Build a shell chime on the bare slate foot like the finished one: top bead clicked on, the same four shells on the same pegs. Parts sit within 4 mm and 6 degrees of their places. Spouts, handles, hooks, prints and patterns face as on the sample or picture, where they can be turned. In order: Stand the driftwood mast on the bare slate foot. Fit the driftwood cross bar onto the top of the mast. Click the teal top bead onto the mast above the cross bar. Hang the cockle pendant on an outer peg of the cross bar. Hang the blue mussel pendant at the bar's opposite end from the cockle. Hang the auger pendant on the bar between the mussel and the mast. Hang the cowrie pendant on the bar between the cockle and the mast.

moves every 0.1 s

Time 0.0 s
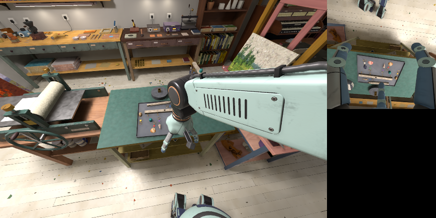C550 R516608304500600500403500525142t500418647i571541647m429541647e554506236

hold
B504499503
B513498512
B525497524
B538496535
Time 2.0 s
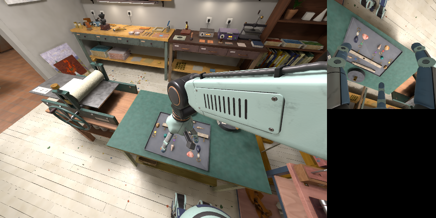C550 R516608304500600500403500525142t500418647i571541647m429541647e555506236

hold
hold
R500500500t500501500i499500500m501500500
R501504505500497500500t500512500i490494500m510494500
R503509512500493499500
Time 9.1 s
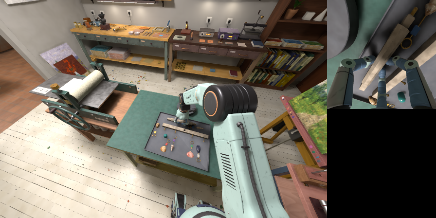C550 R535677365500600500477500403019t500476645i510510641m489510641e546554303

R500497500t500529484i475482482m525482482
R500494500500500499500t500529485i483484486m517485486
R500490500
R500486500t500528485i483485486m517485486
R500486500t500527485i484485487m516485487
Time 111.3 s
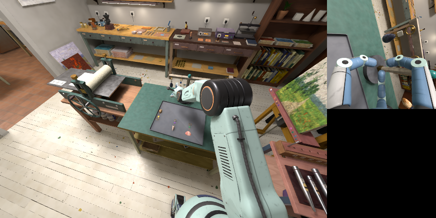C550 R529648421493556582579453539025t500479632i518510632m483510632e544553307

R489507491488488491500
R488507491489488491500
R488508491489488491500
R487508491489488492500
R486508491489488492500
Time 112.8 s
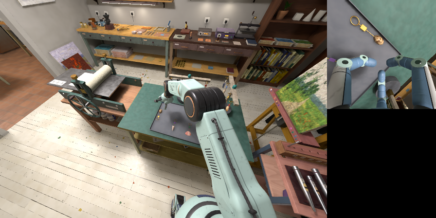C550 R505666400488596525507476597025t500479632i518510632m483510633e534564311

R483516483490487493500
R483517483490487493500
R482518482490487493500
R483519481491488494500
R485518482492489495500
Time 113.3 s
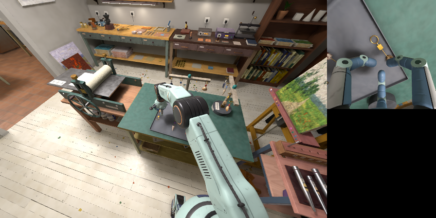C550 R496676390497600505481494598025t500479632i518510632m483510633e526576312

R490514487494492496500
R494510492496495498500
R497506496498498499500
hold
hold
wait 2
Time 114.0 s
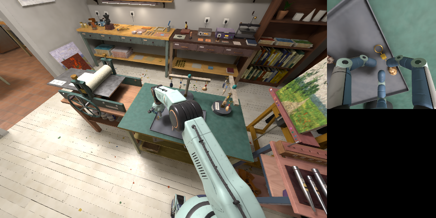C550 R493680387500600500475500597025t500479632i518510632m483510633e523582313

R500500498500506500500
R499500495500513500500
R498500494500516500500
R499501494500517500500
R499502494500517500500
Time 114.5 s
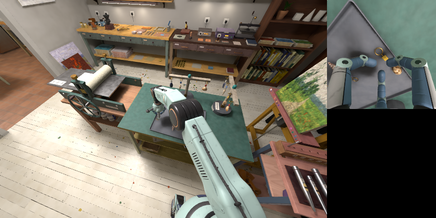C550 R493680384500600500497500600025t500479632i518510632m483510633e523579312

R499501494500517500500
R499501493500517500500
R498501493500518500500
R498502493500518500500
R499502493500517500500
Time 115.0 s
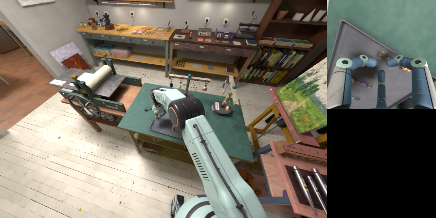C550 R492681381500600500530500595025t500479632i518510632m483510633e522576311

R499503494500517500500
R499503494500517500500
R499504494500517500500
R499504494500517500500
R499507494500517500500
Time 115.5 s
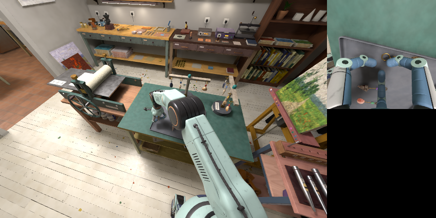C550 R491683377500600500559500581025t500479632i518510632m483510633e521574310

R499510494500515500500
R499513496500509500500
R500513499500504500500
R500511500
R501507500
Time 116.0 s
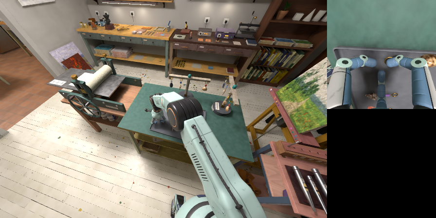C550 R491689375500600500571500570025t500479632i518510632m483510633e521577311

R503503499
R507501498
R510500498
R512500497
R512500497
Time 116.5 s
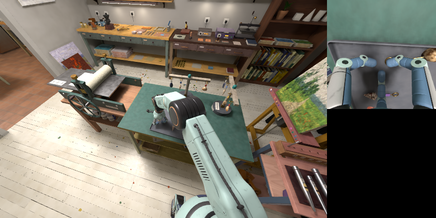C550 R495690374500600500571500570025t500479632i518510632m483510633e523575311

R512500496
R511500497
R508498498
R505492499
R501486500500498500500
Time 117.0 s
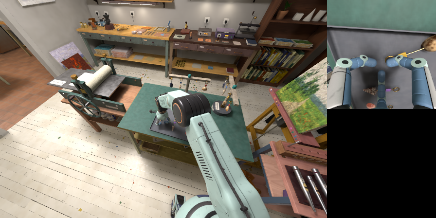C550 R500688373500600500571500570025t500479632i518510632m483510633e525571310

R499487502500492500500
R499492504500486500500
R499496505500483500500
R499497505500482500500
R499496505500482500500
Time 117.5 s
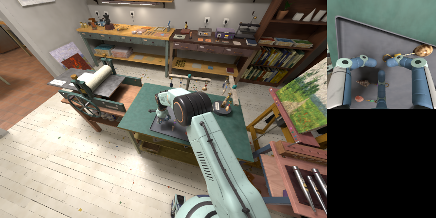C550 R500684375500600500551500586025t500479632i518510632m483510633e526569310

R499496505500482500500
R499497505500482500500
R499497505500482500500
R499497505500483500500
R499497505500483500500
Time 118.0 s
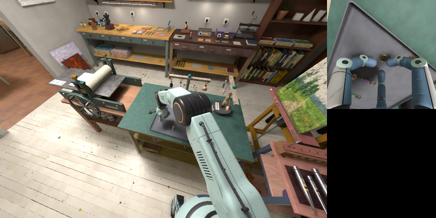C550 R499682378500600500519500598025t500479632i518510632m483510633e526570311

R499497505500482500500
R500497505500482500500
R499498505500482500500
R499499505500482500500
R499499505500483500500
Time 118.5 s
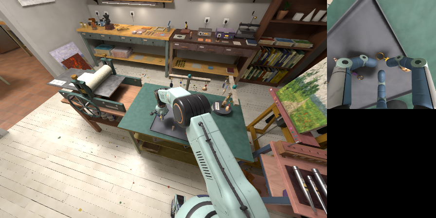C550 R499681381500600500485499599025t500479632i518510632m483510633e526572311

R499498505500483500500
R499498506500482500500
R499499505500483499500
R500500503500490499500
R500500501500497500500
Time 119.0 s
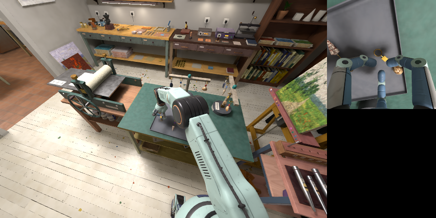C550 R498680383500600500458500591025t500479632i518510632m483510633e525575312

hold
hold
R499499502500493500500
R499499504500485500500
R499500504500485500500
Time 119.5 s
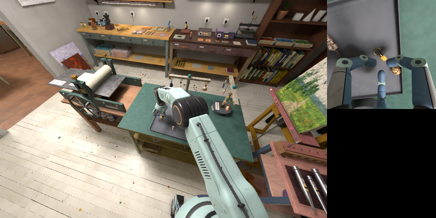C550 R498680384500600500447500585025t500479632i518510632m483510633e525576312

R500500503500488500500
R500499502500493500500
hold
hold
hold
hold
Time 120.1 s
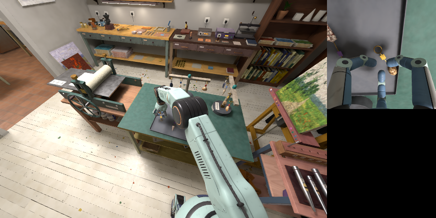C550 R498680385500600500438500578025t500479632i518510632m483510633e525577312

R499506501500498500500
R499512501500496500500
R499517501
R500517501500499500500
R500514500
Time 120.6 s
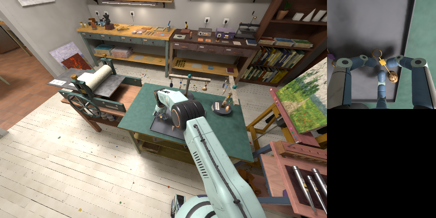C550 R498687385500600500435500576025t500479632i518510632m483510633e525582313

R500508500
R500505500
hold
hold
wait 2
R500500499t500506500i496498500m504497500
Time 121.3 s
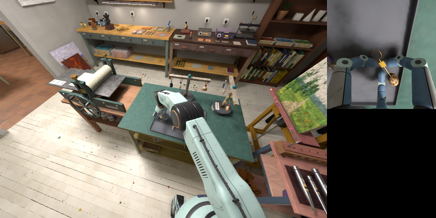C550 R498689385500600500435500576025t500479632i518510632m483510633e525584314

hold
Ri496498500m504497500
Rt500504500i496498500m504498500
Rt500503500i496498500m504498500
Rt500503497i494497496m506497496
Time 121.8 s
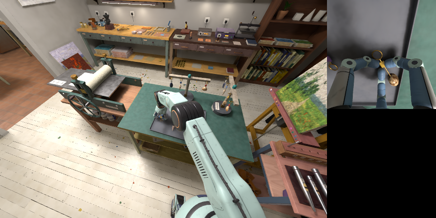C550 R498689385500600500435500576014t500486633i514508633m487507633e525584314

R500498500t500508493i488493490m512493490
R500495500t500511491i484491486m516491486
R500490500i484492487m515491487
R500486499t500510493
R500486499
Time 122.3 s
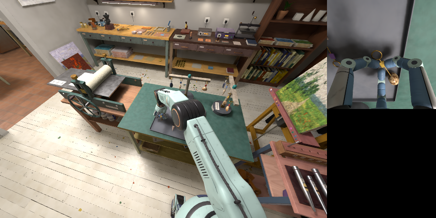C550 R498685385500600500435500576013t500486632i514507633m487507633e525581313

R500488500
R500492500
R500495501
hold
R500500500
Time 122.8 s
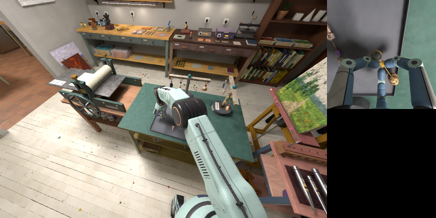C550 R498681385500600500435500576013t500486632i514507633m487507633e525578313

hold
hold
R502495502501503501500
R505490505503507502500
R507487508505511503500
R508486510506514504500
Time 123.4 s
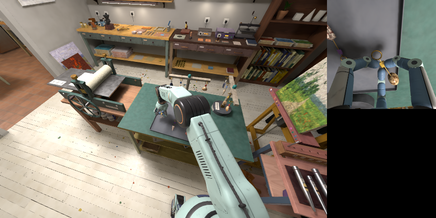C550 R500677387497600505443495582013t500486632i514507633m487507633e527574312

R509487510506515505500
R508488509506515505500
R508489508507515505500
R508491508507515505500
R507492507506515506500
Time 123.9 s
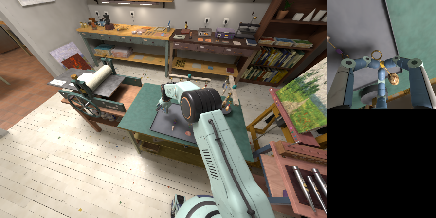C550 R504671393491598518470480593013t500486632i514507633m487507633e532564310

R506493506506515506500
R505494505505513505500
R504496504504509504500
R503499502503505502500
R501499501
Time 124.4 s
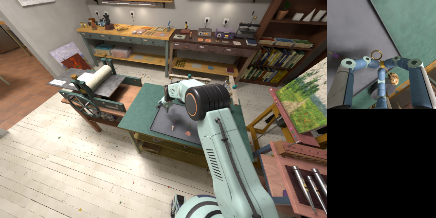C550 R507668395488595529491470595013t500486632i514507633m487507633e534559309

hold
hold
R501499501501504502500
R503498502503508504500
R505496503505512505500
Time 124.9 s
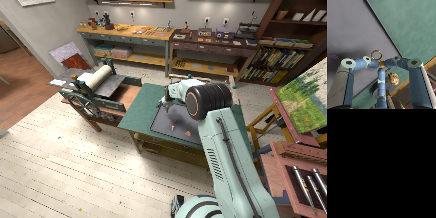C550 R507667396487594532498468595013t500486632i514507633m487507633e535558308

R505496504506514507500
R505496504507515508500
R505497504507516509500
R505497503506515509500t500509494
R505497503506515509500
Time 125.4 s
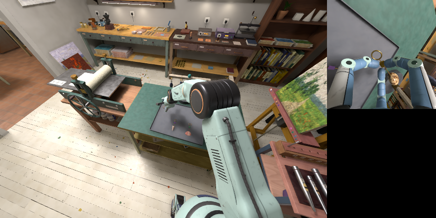C550 R510665399485587546530459586013t500486632i514507633m487507633e537553306

R504498503507515510500
R504498503507514510500
R504497503506514511500
R504497503506514511500
R505498503506513511500
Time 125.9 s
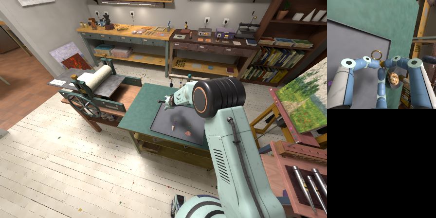C550 R512663401484578561560459569013t500486632i514507633m487507633e538551305

R505498503506513512500
R505497503506513512500
R505497503506513512500
R505497504506512512500
R506497504506512513500
